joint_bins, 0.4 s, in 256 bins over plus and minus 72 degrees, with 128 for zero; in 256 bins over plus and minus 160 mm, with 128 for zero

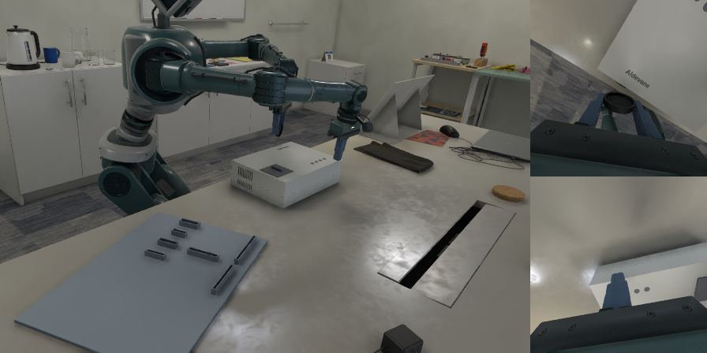R joints 91 30 -98 61 -79 85 79, 582 -212 119, -7 9 -99, -75 -66 -1, 0. L joints 95 11 -95 93 96 -86 55, 415 -21 143, -3 1 -100, -45 -89 0, 49. Torso joints 325. Base. Camera 181 -1443 578, 13 91 -40, 99 -11 7

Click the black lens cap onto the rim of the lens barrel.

128 128 128 128 128 128 128 1 125 130 128 134 123 130 100 92 128 128 128 128
